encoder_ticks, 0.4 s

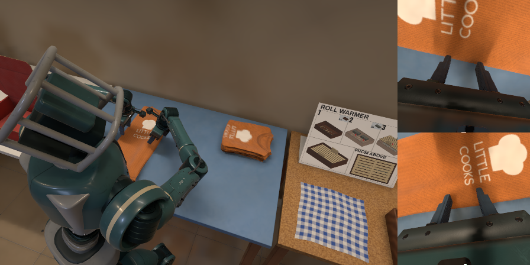R joints 64 -8 -74 61 -101 75 -51, 433 185 853, -19 44 -88, 92 39 0, 50. L joints 77 66 -94 115 -105 87 -18, 381 329 853, -5 16 -99, -93 -38 -1, 51. Torso joints 385. Base. Camera -97 -515 1808, 54 42 -73, 65 -76 4
2771,1960,1210,2744,902,2901,1468,50,2922,2804,978,3353,848,3035,1848,51,385,0,0,2048

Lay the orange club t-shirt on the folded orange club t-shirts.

2767,1957,1208,2738,899,2894,1469,50,2915,2801,975,3350,842,3028,1849,51,385,0,0,2048
